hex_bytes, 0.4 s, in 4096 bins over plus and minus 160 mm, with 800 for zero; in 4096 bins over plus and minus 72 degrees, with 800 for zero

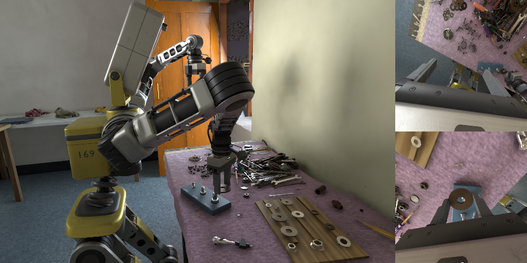R 70 390 749, 0 100 0, -59 0 -81, 54. L -11 100 1111, 0 100 0, 50 0 -87, 110. Base. Camera 472, -1 25 97, 100 4 0

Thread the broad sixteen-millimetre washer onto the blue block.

6E987688680080080098A800800800800800800000800800800
